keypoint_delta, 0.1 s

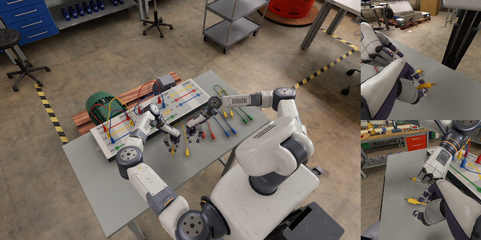R 92 982 584, 2 76 -64, -100 0 -3, 12, tips 15 27 125, 15 66 125, 6 43 74, -10 40 66, -21 39 59. L -15 994 538, 3 80 -60, -100 0 -4, 2, tips 15 -34 124, 16 -58 125, 7 -44 67, -10 -41 59, -21 -40 54. Base. Camera 1043, 2 81 59, 100 -2 0

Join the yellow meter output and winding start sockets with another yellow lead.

R481507484501501500501501500t500500500i500500500m500500500r500500500l500500499 L484491495506500500497500500t501491497i501510497m500500497r500499498l500500499 B500500500
